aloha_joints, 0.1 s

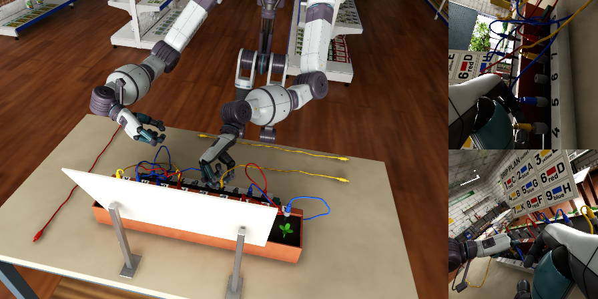R joints 47 27 -7 61 95 -81 -5, 771 -259 149, -32 85 -43, 94 35 0, 12, tips 24 35 133, 26 81 135, 9 54 93. L joints 53 6 -42 72 -2 -53 -13, 900 -24 77, 53 41 -74, -69 72 -9, 2, tips 23 -38 134, 28 -65 136, 9 -56 78. Torso joints 552. Base. Camera 1589 101 861, -74 -13 -66, -21 98 4
[0.919, 0.102, -0.736, 1.263, -0.033, -0.931, -0.221, 0.02, 0.023, -0.038, 0.134, 0.028, -0.065, 0.136, 0.009, -0.056, 0.078, 0.818, 0.473, -0.127, 1.067, 1.655, -1.416, -0.089, 0.10, 0.024, 0.035, 0.133, 0.026, 0.081, 0.135, 0.009, 0.054, 0.093, 0.552, 0.000, 0.000, 0.000]

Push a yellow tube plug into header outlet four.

[0.919, 0.101, -0.737, 1.257, -0.035, -0.927, -0.220, 0.00, 0.025, -0.050, 0.129, 0.030, -0.054, 0.129, 0.009, -0.056, 0.079, 0.820, 0.473, -0.127, 1.065, 1.655, -1.416, -0.089, 0.10, 0.024, 0.035, 0.133, 0.026, 0.081, 0.135, 0.009, 0.054, 0.093, 0.552, 0.000, 0.000, 0.000]
